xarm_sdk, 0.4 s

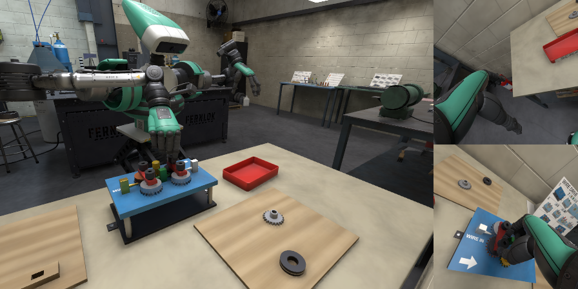R 440 -317 136, -1 0 -100, 84 -54 -1, 8, tips 17 31 124, 16 63 126, 7 45 63, -10 42 56, -22 42 51. L 379 228 252, 1 0 -100, -100 0 -1, 96, tips 15 12 123, 21 -106 124, 4 -106 125, -13 -107 122, -28 -104 102. Base. Camera 828 -694 383, -51 78 -36, 83 55 3
right.set_servo_cartesian([439.6, -317.5, 136.4, -179.7, 0.2, 57.6])
right.set_gripper_position(74)
right.move_thumb(16.9, 30.9, 124.3)
right.move_index(15.9, 63.2, 125.7)
right.move_middle(6.7, 45.2, 62.7)
right.move_ring(-10.0, 42.2, 56.1)
right.move_little(-21.9, 42.0, 50.8)
left.set_servo_cartesian([378.6, 227.6, 252.1, -179.7, 0.0, -90.0])
left.set_gripper_position(850)
left.move_thumb(15.0, 12.0, 123.1)
left.move_index(21.1, -105.7, 124.2)
left.move_middle(4.0, -106.2, 125.3)
left.move_ring(-12.6, -106.9, 121.5)
left.move_little(-28.2, -104.4, 102.2)
base.move(0.0, 0.0, 0.0)

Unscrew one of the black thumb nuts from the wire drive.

right.set_servo_cartesian([439.5, -316.8, 136.1, -179.8, -0.1, 108.5])
right.set_gripper_position(0)
right.move_thumb(17.7, 50.2, 117.6)
right.move_index(19.1, 43.7, 117.7)
right.move_middle(6.6, 45.2, 62.6)
right.move_ring(-10.5, 41.8, 56.8)
right.move_little(-21.6, 42.1, 50.7)
left.set_servo_cartesian([378.7, 228.1, 252.1, -179.6, 0.0, -90.0])
